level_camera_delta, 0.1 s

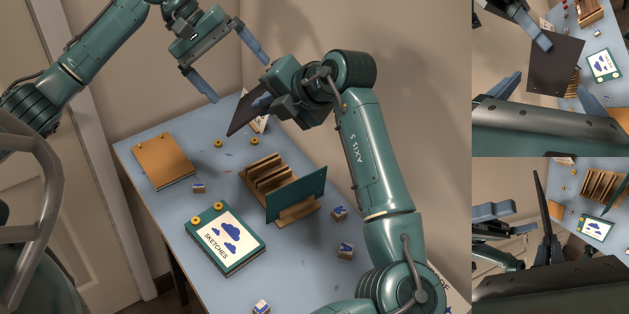R 20 628 652, -54 71 45, 63 70 -34, 5. L -22 628 727, 63 70 -33, -76 64 -8, 110. Base. Camera 978, -3 76 65, 100 4 0

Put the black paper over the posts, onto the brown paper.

R500500500500500500495 L513514493500500500500
